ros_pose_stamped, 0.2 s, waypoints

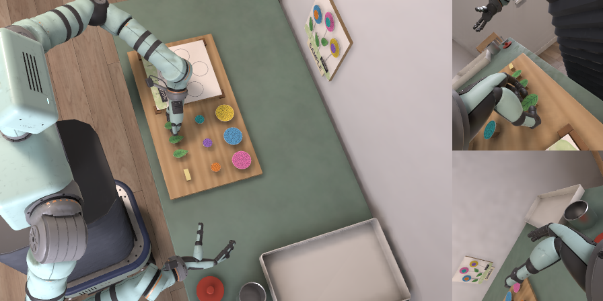R 371 -328 201, 73 68 5, 64 -67 -38, 81, tips 13 -10 103, 18 89 104, 3 90 105. L 395 79 27, -20 3 -98, 10 100 1, 15, tips 14 -20 91, 14 -58 91, 5 -36 62. Base. Camera 181 -541 1465, 22 31 -92, 92 -39 9
right_pose: {position: {x: 0.3707, y: -0.3282, z: 0.2013}, orientation: {x: -0.679, y: -0.120, z: -0.610, w: 0.390}}
right_gripper: {position: 0.0806}
right_thumb: {thumb_x: 0.0126, thumb_y: -0.0103, thumb_z: 0.1033}
right_index: {index_x: 0.0178, index_y: 0.0890, index_z: 0.1043}
right_middle: {middle_x: 0.0034, middle_y: 0.0896, middle_z: 0.1053}
left_pose: {position: {x: 0.3948, y: 0.0786, z: 0.0275}, orientation: {x: -0.047, y: -0.994, z: -0.009, w: 0.103}}
left_gripper: {position: 0.0151}
left_thumb: {thumb_x: 0.0137, thumb_y: -0.0197, thumb_z: 0.0908}
left_index: {index_x: 0.0141, index_y: -0.0584, index_z: 0.0915}
left_middle: {middle_x: 0.0052, middle_y: -0.0364, middle_z: 0.0618}
base: {forward: 0.0000, left: 0.0000, turn_left: 0.000}

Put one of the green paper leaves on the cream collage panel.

right_pose: {position: {x: 0.3703, y: -0.3277, z: 0.2014}, orientation: {x: -0.678, y: -0.121, z: -0.611, w: 0.390}}
left_pose: {position: {x: 0.3948, y: 0.0786, z: 0.0251}, orientation: {x: -0.046, y: -0.994, z: -0.009, w: 0.102}}
left_gripper: {position: 0.0113}
left_thumb: {thumb_x: 0.0146, thumb_y: -0.0223, thumb_z: 0.0903}
left_index: {index_x: 0.0139, index_y: -0.0558, index_z: 0.0910}
left_middle: {middle_x: 0.0052, middle_y: -0.0364, middle_z: 0.0628}
base: {forward: -0.0004, left: 0.0002, turn_left: 0.000}
